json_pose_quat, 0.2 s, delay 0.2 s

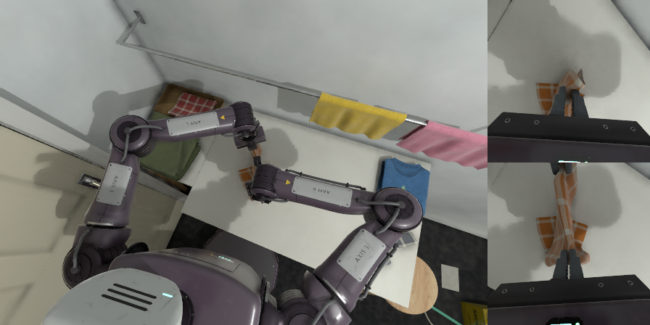R 414 -80 158, 36 9 -93, 45 -89 9, 3. L 551 -12 160, 11 -5 -99, 45 -89 9, 10. Base. Camera 215 -129 988, 29 16 -94, 23 -97 -9
{"right": {"position": [0.414, -0.080, 0.158], "rotation": [0.001, 0.954, 0.236, 0.187], "gripper": 0.003}, "left": {"position": [0.551, -0.012, 0.160], "rotation": [0.035, 0.971, 0.231, 0.047], "gripper": 0.010}, "base": [0.000, 0.000, 0.000]}

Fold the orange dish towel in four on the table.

{"right": {"position": [0.438, -0.102, 0.162], "rotation": [0.014, 0.924, 0.327, 0.201], "gripper": 0.006}, "left": {"position": [0.558, -0.010, 0.165], "rotation": [0.061, 0.943, 0.320, 0.066], "gripper": 0.005}}
